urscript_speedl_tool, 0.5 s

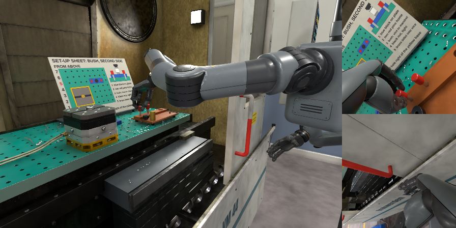R 497 376 826, -57 8 -82, -65 56 50, 96, tips 17 -13 122, 29 106 123, 6 107 125, -18 107 121. L -141 193 891, -24 97 -9, 78 14 -61, 10, tips 17 -33 123, 25 -61 125, 6 -59 125, -13 -40 65. Base. Camera 1216, 0 25 97, 100 1 0

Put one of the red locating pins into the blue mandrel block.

speedl(in_tool([0.000, 0.000, 0.000, 0.00, 0.00, 0.00]), a=5) # right
rq_move(0) # right
set_thumb([0.000, 0.000, 0.000]) # right
set_index([0.000, 0.000, 0.000]) # right
set_middle([0.000, 0.000, 0.000]) # right
set_ring([0.000, 0.000, 0.000]) # right
speedl(in_tool([-0.086, -0.064, -0.024, -0.03, 0.00, 0.01]), a=5) # left
rq_move(255) # left
set_thumb([0.001, -0.002, -0.003]) # left
set_index([0.000, 0.003, -0.002]) # left
set_middle([0.000, 0.002, -0.001]) # left
set_ring([0.000, 0.000, -0.011]) # left
set_base([0.000, 0.000, 0.000])
